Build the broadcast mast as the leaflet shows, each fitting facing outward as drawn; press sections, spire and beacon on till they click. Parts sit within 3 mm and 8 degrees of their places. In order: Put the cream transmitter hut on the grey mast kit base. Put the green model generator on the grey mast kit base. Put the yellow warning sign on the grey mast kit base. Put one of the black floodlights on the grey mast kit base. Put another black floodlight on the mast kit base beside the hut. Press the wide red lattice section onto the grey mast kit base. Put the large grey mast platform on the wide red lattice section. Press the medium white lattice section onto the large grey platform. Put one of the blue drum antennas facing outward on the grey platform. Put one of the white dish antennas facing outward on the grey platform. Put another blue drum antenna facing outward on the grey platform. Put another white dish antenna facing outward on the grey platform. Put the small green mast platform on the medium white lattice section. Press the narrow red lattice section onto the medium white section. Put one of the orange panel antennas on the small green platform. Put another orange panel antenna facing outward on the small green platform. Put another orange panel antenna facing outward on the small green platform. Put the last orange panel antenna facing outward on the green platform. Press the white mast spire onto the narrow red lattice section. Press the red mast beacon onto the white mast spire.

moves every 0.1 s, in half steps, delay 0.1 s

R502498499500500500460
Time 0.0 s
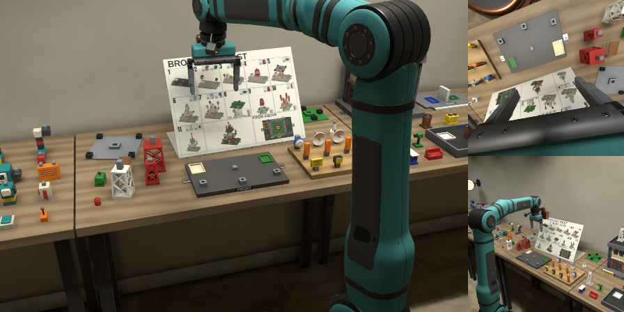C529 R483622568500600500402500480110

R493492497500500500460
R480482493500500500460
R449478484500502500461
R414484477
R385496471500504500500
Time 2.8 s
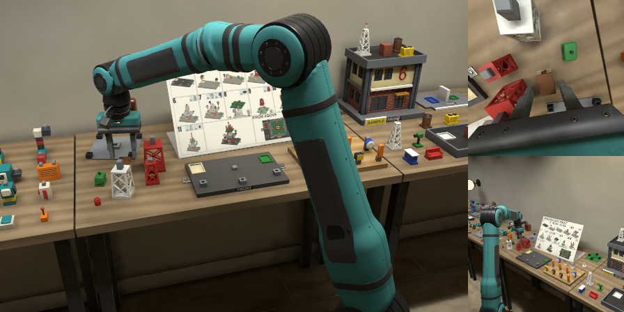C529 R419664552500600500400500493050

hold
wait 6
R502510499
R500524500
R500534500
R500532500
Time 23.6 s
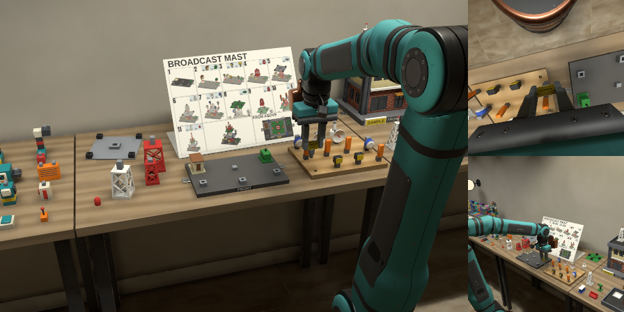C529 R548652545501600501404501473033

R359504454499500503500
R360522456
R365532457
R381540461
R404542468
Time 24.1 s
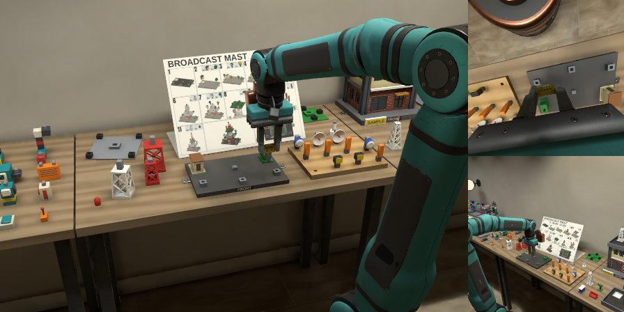C529 R517653536501600501404501472033

R438538479
R465532488499500503500
R487520494
hold
hold
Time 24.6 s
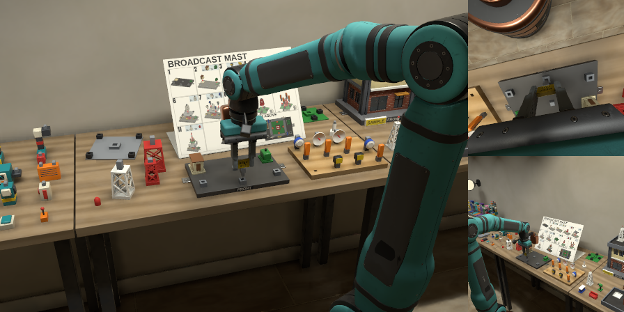C529 R502661531500600500404500472033

hold
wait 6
R501500497
R501504497
R502506499499502498500
R502508499
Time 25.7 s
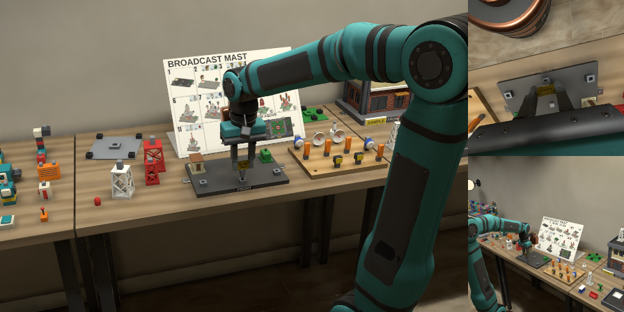C529 R502662531500600500404500472033

R502506499
R501506497
R502506499
R502510499
R502512499
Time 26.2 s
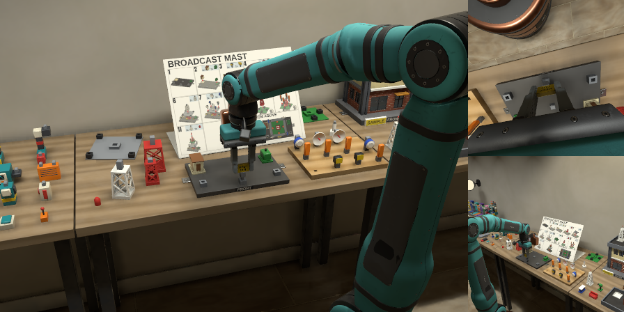C529 R502664531501600500404500473033

R501512497
hold
hold
hold
R502498499500500500513
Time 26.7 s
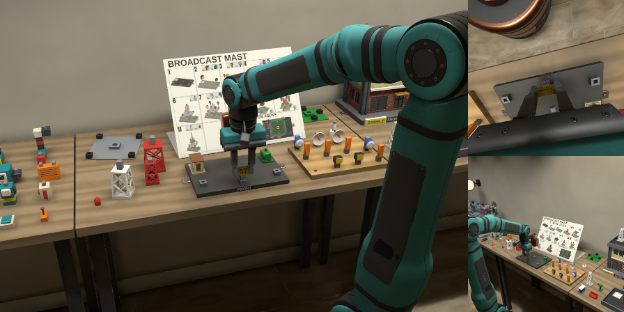C529 R502666531500600500404500473033

hold
hold
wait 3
R502482499
R503462498
R515436502
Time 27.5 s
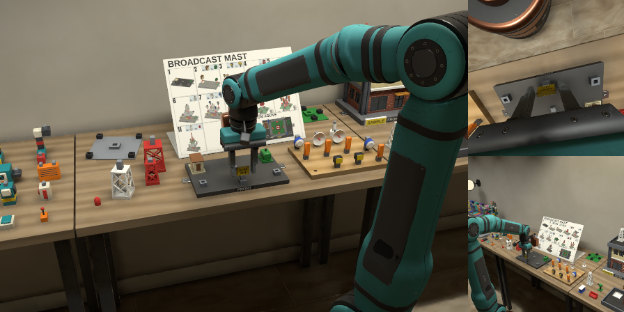C529 R502665531501600500404500473046

R533424508
R569434522
R602456530501500502492
R623478539
R630488539
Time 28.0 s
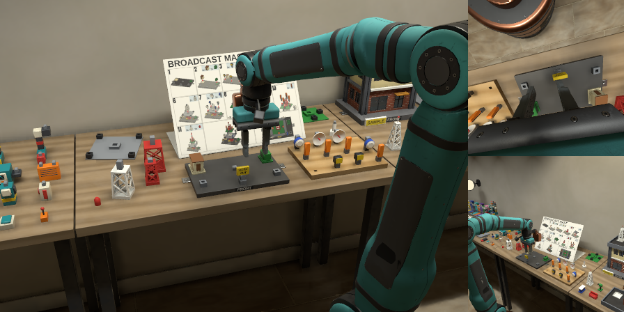C529 R513652534500600500404500473038

R630496539
R630500539501502497500
R631506541
R631510541
R627518538
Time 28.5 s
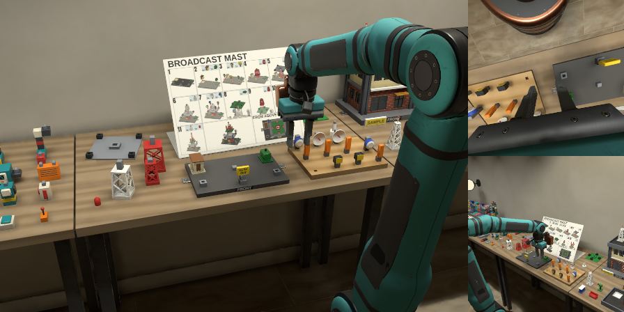C529 R543651544499600500403499474038

R618526534
R596536529
R573542522
R542540512
R522530506
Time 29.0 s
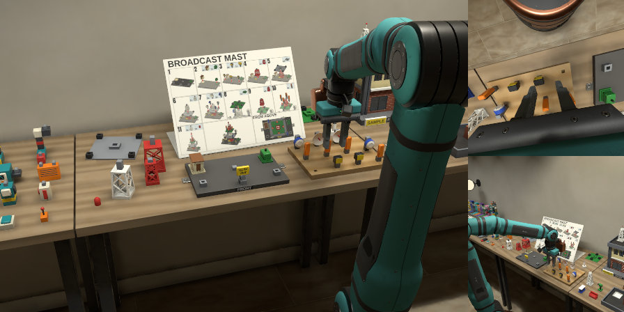C529 R567657551499600500403499474038

R507516500
hold
hold
hold
hold
